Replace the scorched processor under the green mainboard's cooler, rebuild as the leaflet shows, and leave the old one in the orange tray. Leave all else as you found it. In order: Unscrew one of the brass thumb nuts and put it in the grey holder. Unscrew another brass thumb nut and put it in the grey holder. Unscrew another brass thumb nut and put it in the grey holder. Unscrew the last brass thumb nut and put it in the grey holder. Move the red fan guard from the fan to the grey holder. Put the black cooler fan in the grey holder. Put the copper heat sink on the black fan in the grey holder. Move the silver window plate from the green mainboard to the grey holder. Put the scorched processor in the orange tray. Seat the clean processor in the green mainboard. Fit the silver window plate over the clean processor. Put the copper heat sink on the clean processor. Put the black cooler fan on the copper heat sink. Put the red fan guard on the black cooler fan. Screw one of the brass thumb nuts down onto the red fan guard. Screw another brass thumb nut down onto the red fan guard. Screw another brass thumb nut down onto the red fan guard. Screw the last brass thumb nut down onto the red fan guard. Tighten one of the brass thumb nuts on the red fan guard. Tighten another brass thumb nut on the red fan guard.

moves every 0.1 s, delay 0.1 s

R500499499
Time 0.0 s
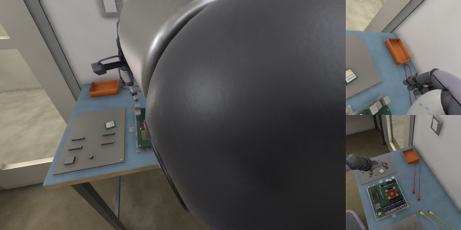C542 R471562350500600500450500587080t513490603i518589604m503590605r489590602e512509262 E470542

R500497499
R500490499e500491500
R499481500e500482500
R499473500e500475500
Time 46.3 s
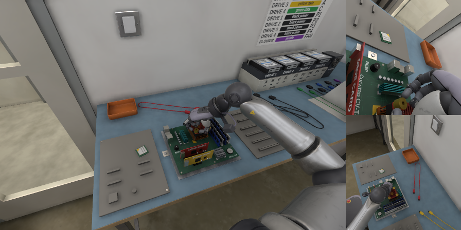C542 R524602344500600500407500536009t514524591i514555592m506537562r491534555e595583288 E470542

Rt500497500i501495500
Rt500497500i500499500
R499500499500498499500t501502498i501497498m500500499r500500499
R499499499500490500500t501507497i501494496m500500497r500500498
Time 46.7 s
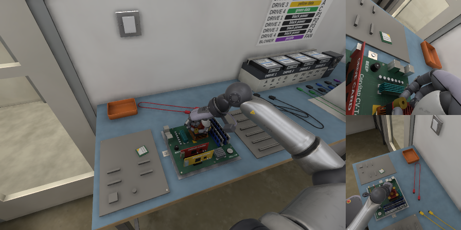C542 R524602344500600500406500535007t514524591i515550592m506537562r491534555e595583288 E470542

R499499499500481500500t501509496i502492495r500500497
R499499499500468500500t500506498i501493497m500500497
R498499498500457500500t500506498i501492497m500500497r500500498
R498499498500444500500t500507497i501491496r500500498
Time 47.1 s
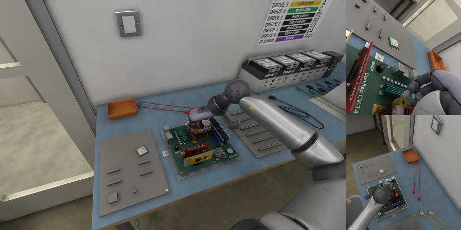C542 R524602344500600500401500515004t515527589i516550591m506537559r491534552e594580290 E470542

R499499498500436500500i502491495m500500497r500500498
R499500498500431500500t501508497r500500498
R499500497500430500500m500500498r500501498
R499500497500429500500m500500498r500501498
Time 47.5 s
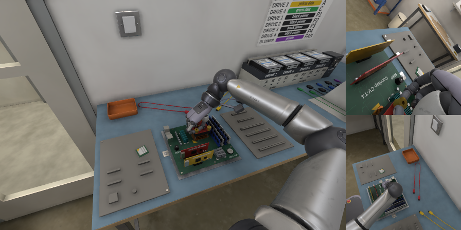C542 R524602343501600500417500445003t515527590i515550592m506537555r491534550e585563300 E470542

R500499497500429500500
R500499497500429500500
R500499497500430500500t501508496m500501499r500501499e465483514
R501500498500430500500e467472505
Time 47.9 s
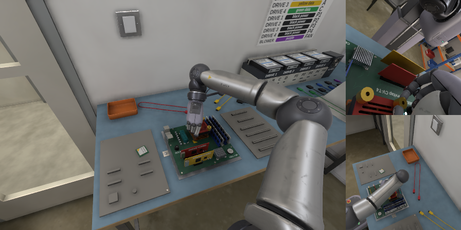C542 R524602343500600500489500401003t515527590i516550591m506537554r491535548e569552310 E470542

R502499498500430500500e473468498
R502499499500429500500
R502499499499429500500
R502499500499430500500
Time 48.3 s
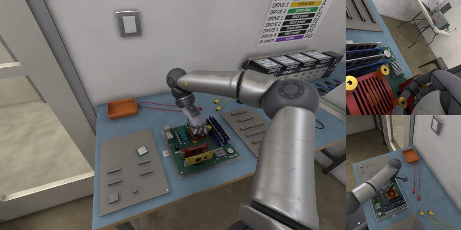C542 R524602342500600500569500428004t515527590i516550591m506538553r491536547e560543311 E470542

R502499500500430500500
R502499501500430500500
R501499501500430500500
R500499501500430500500
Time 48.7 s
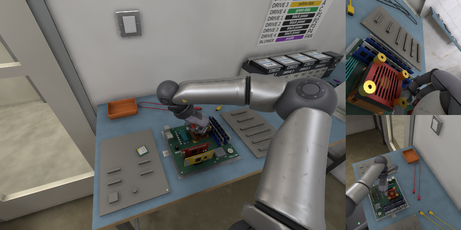C542 R525602343500600500600500506004t515527590i516549591m506538553r491536547e566542307 E470542

R500499501500430500500
R499500501499429500500e556563477
R498500501500429500500
R498499501500429500500e542593471
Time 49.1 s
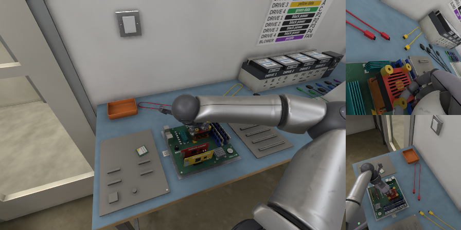C542 R525602343500600499559501580004t515527590i516549591m506538553r491536547e583553300 E470542

R498499501501431500500e528581468
R499498501501438500500
R499497500501447500500e510533478
R499496500501460500500
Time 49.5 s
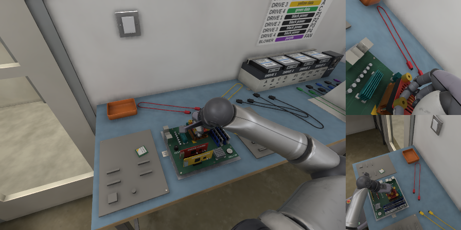C542 R524602343500600499479501598004t515527590i516549591m506538553r491536547e594582290 E470542

R499497500501472500500
R499498500500484500500
hold
hold
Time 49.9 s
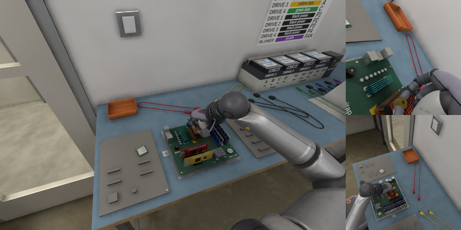C542 R524601344500600500443500582004t515527590i516549591m506538553r491536547e595586286 E470542

hold
R499493499
R499487499t501506498i501493496r500501499
R496482500
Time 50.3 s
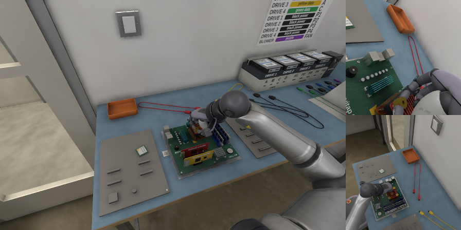C542 R524600344500600500441500581004t515527590i516549591m506538553r491536547e595586287 E470542

R491482500t500505498i501494497
R481487501500502500500
R471493501500503500500t500504498
R457498502500504500500
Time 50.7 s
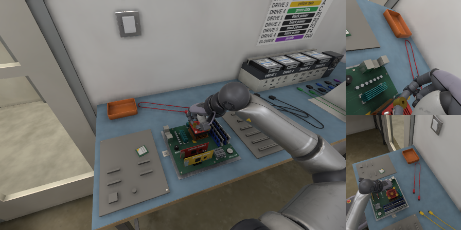C542 R521595344500600500442500581004t515527590i516549591m506538553r491537547e594580290 E470542

R446499503500505500500
R438500504500506500500i500495497
R435501504500507500500
R435506503501507500500t500504499
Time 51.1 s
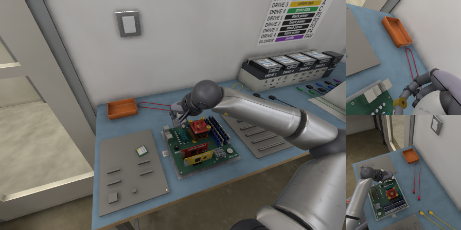C542 R504594345501600499447501585004t515527590i516549591m506538553r491537546e586562299 E470542

R440515502501506501500e446463526
R455531501501504501500e457485522
R472546500
R488549500
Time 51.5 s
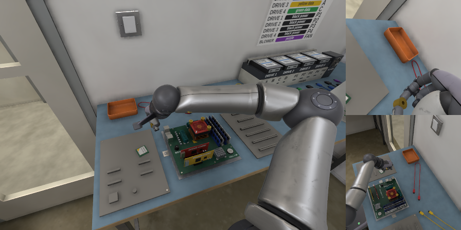C542 R484599346501600500453501588004t515526590i515549591m506538553r491537546e568547308 E470542

R496543499
R499530499
R499519498
R499509499
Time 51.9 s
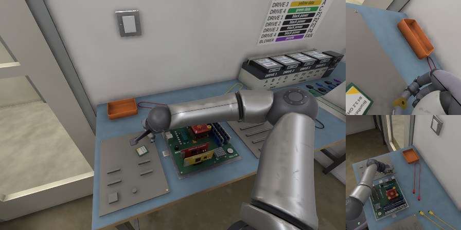C542 R481615346500600500454500589004t515526590i515549591m506538553r491537546e563550312 E470542

hold
hold
Rt500503499i501497499
Rt500501500i500499500
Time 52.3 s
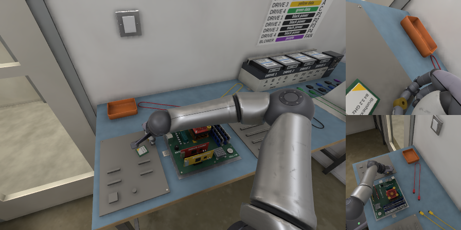C542 R481617346500600500454500589004t515526590i515549591m506538553r491537546e563550313 E470542

Rt500499500i500501500
R500500499500499500500t500498500i500502500
Rt500496500i500503500
R500497500500500500500t499495500i499504500
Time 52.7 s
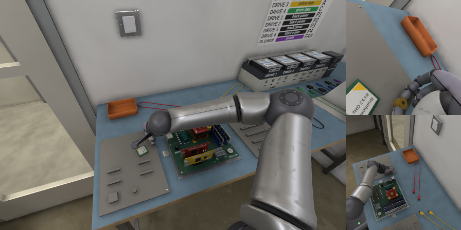C542 R481617346500600500453500588007t515525590i515551591m506538553r491537546e563550313 E470542

R499488499500504500500t500497500i499506500m500499504r500499504
R499477499500508500500m500498506r500497505
R500462499500513500500t500501500m500499506r500498506
R503451501500519500500m499500505r500499505
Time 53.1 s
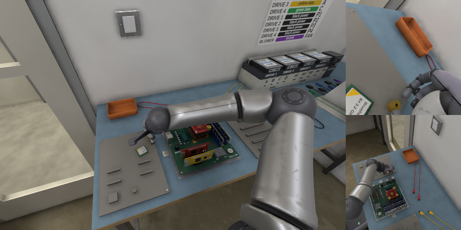C542 R481612346500600500459500591013t515521590i514557591m506537557r491534551e563549312 E470542

R512451503500531500500m499500504e494479493
R523459505500543499500r500500502
R533473508500553499500
R540485510500560499500r500500501
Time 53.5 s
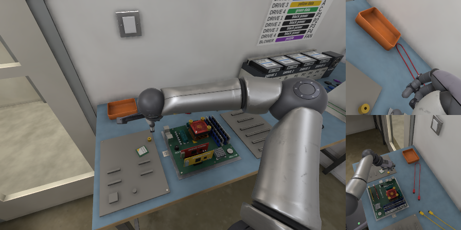C542 R486597348500600500498500600012t515522590i514557591m505536562r491534555e561542310 E470542

R544493511500564499500
R547496512500565499500
R548497512500565499500e485490499
R548498512500564499500e482484495
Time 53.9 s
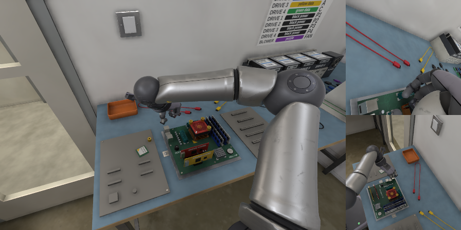C542 R502594352499600499568501573012t515522590i514557591m505536562r491534555e557538309 E470542

R547498511500563498500e477478491
R544497510500561498500e477482493
R536497508501552499500e479488496
R526498506501543499500e481493499
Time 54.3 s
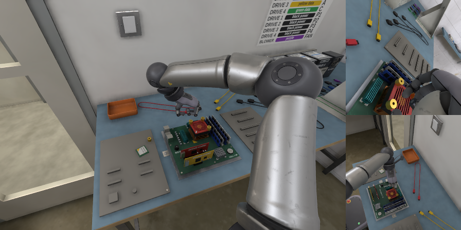C542 R519593356500600499600500505012t515522590i514557591m505536562r491534555e550532307 E470542

R516499504500535499500e480496501
R509500502500532499500
R504501501500531500500
R503501500500531500500
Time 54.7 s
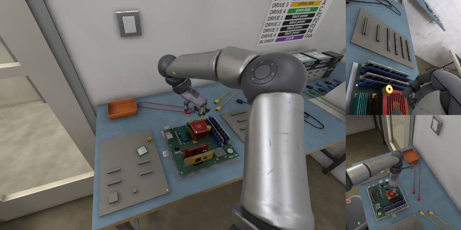C542 R524593358500600500592500461012t515522590i514557591m505536562r491534555e544530307 E470542

R503501500500533500500
R503502500500536499500
R504502500500545499500
R505503500500553500500
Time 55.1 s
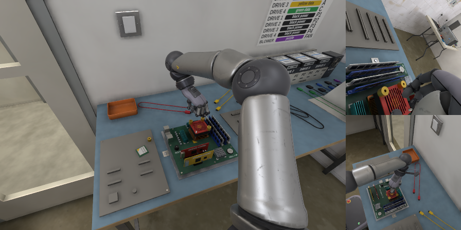C542 R525594358500600500567500426012t515522590i514557591m505536562r491534555e542534310 E470542

R506503500500560500500
R506503501500563500500e525517505
R505503501500564500500e540518501
R505503500500564500500e554521495
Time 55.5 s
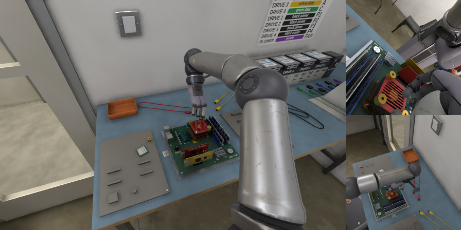C542 R527595359500600500500500400012t515522590i514557591m505536562r491534555e545540313 E470542

R506502500500564500500e563523488
R506502500500564499500e564523480
R505501500500560500500e560523476
R503502499500554500500e552523474
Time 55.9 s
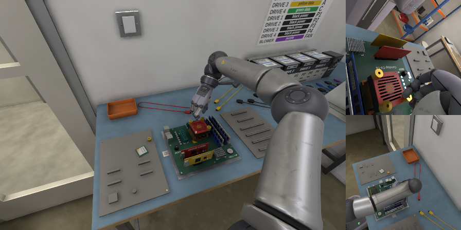C542 R530597359501600500429501429012t515522590i514557591m505536562r491534555e565547310 E470542

R502501499500543501500
R501501499500532501500e529522484
R501500500500524500500e522523487
R501501500500521500500
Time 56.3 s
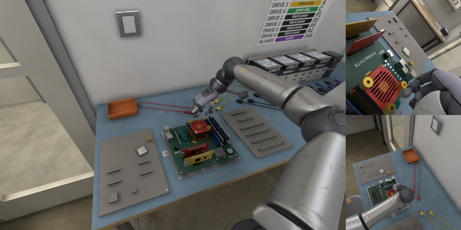C542 R530597359500600500404500473012t515522590i514557591m505536562r491534555e581555302 E470542

R501501500500520500500
R500501499500519500500e513520491
R500503499500517500500
R501506500500515500500
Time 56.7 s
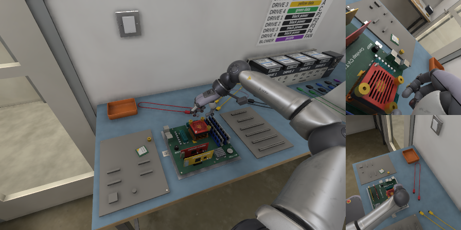C542 R531598359500600500400500497012t515522590i514557591m505536562r491534555e587562298 E470542

R501509500
R500512500500504500500
R500510499
hold
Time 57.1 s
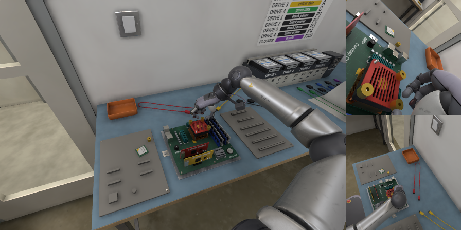C542 R531602360500600500400500508012t515522590i514557591m505536562r491534555e589567296 E470542

hold
hold
Rt500504500i500496500
Rt500505500i500495500
hold
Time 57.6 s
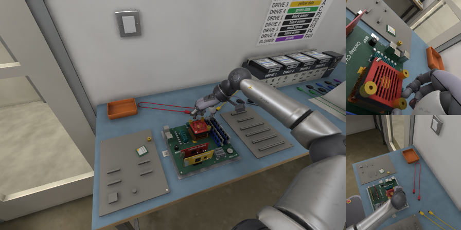C542 R532602359500600500400500508010t515524590i514555592m505536562r491534555e590568296 E470542

Ri501495500
Ri501495500
Rt500496500i501495500
Rt500498500i500499499
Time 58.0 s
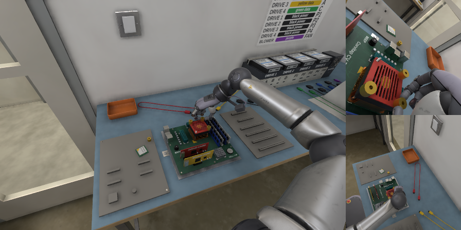C542 R532602359500600500400500508005t514526590i515550592m505536562r491534555e590568296 E470542

Rt501505497i501494496m500500499r500500499
Rt501513494i502488492m501500497r500500497
Rt502517492i503485490
R499499499500499500500t501515493m500500497
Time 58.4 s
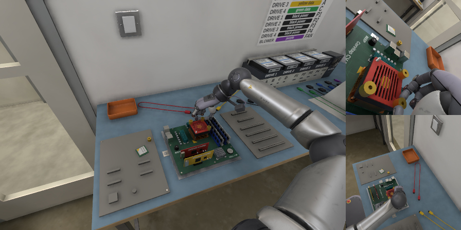C542 R532602359500600500400500508003t515527589i517549591m505536560r491534554e590568296 E470542

R499499499500495500500t502516492i501484490m500500497r500500498
R499499499500489500500r500500498
R499499500500483500500m500500497r500500498
R499500499500478500500r500500498
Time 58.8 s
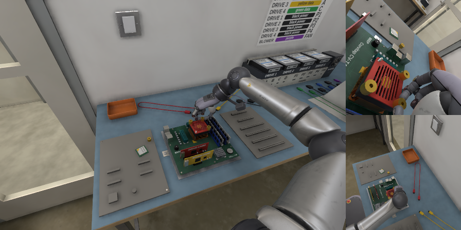C542 R531602359500600500400500500003t515527590i516549592m505536557r491534551e589566297 E470542

R499500499500474500500
R499500499500470500500m500500498r500501498
R499500498500465499500
R499500498500460500500
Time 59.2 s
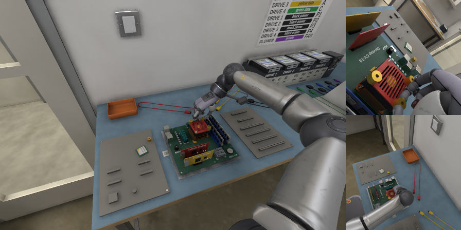C542 R531602359500600500406500467003t516527590i516549592m505536554r491535549e583559302 E470542

R499500498500453500500m500501499r500501498
R499500497500446500500
R499500498501439500500
R500500497500434500500
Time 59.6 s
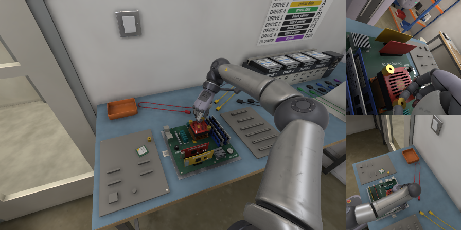C542 R531602359500600500440500420003t515527590i516549592m505537553r491536547e570554310 E470542

R500500497500431500500
R500500498500429499500e467484507
R501500498500429500500e472473498
R502500498500429499500
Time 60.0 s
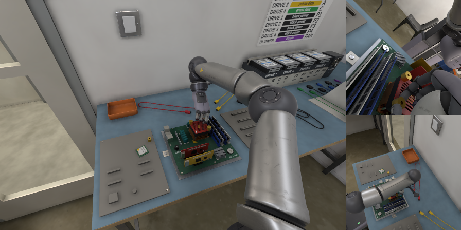C542 R531602358500600500520500402004t518527590i515549592m505537553r491536547e557551316 E470542

R503500499500429500500e497475489
R503500500500429500500
R502500500500429500500
R502500500500429500500
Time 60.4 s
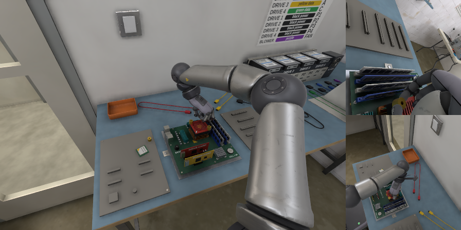C542 R532602358500600500588500453004t517527590i515549592m505537553r491536547e554542313 E470542

R502500501500429500500
R501500502500429500500t498516491i503483488
R501500502500429500500
R500500501500429500500e562542476
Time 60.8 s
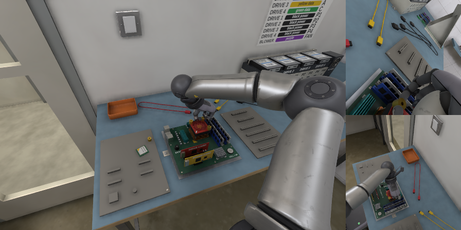C542 R533602359500600500593500537004t515527590i516549592m505537553r491536547e566539306 E470542

R498500500500429500500e565576478
R497500500500429501500e556599479
R498500500500430501500
R499500500500431500500e525572474
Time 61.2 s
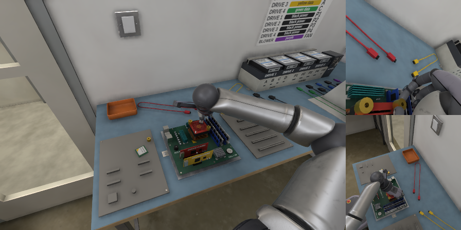C542 R531602359500600499530501595003t513527590i516549592m505537553r491536547e587561297 E470542

R499500500501438500500
R500500500500446500500
R500500500500460501500
R500500500500472501500
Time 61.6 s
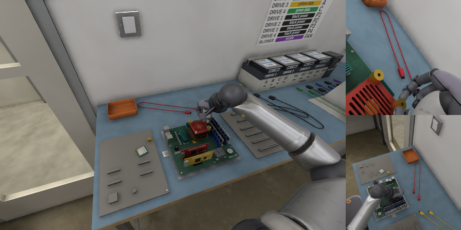C542 R532602360501600500458500591003t513527590i516549592m505537553r491536547e594581290 E470542

R500500499500485501500
hold
Rt503516491
hold
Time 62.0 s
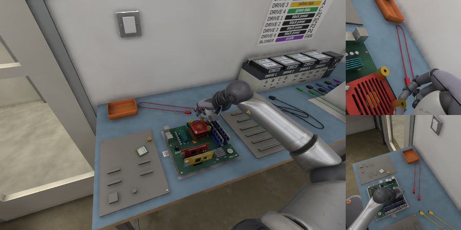C542 R532602360500600501441500581003t514527590i516549592m505537553r491536547e594583289 E470542

hold
R500499499t501509496i501491495
R500499499499502500500t499500500i500499500
R500499499499509500500t500498500i500501500
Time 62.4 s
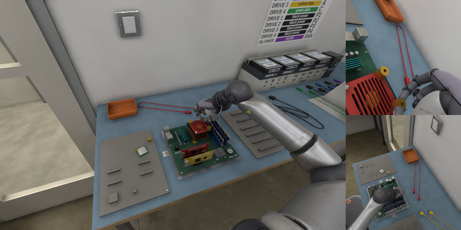C542 R532602360500600500442500581003t514527590i517549592m505537553r491536547e594583289 E470542

R500499499500518500500t500497500i500503500
R500499499500531500500t500496500i500504499
R500499499500542500500t500496500i499506499m500499502r500499502
R500499498500554499500t500499500i498505500m500500505r500499504
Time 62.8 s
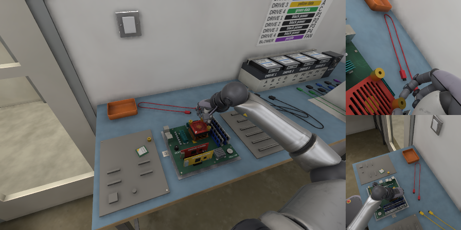C542 R532602359500600499464500593009t514523590i517552592m505537553r491536547e594582290 E470542

R499499498500562499500i498503500m500499506r500499504
R499499498501566500500m500500505r500499505
R499499499501568500500m500500504r500499505e466445531
R499499499501568500500m500500503
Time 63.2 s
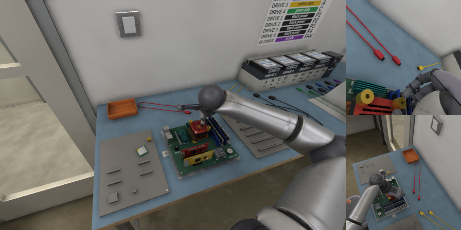C542 R533602359500600499537501593011t514523590i515556592m505536559r491534552e590569296 E470542

R498499499501568500500e451454530
R497499498500568499500r500500501e446451523
R498499497500568499500i500499500m500500501e440448516
R498498498500569499500e436450509
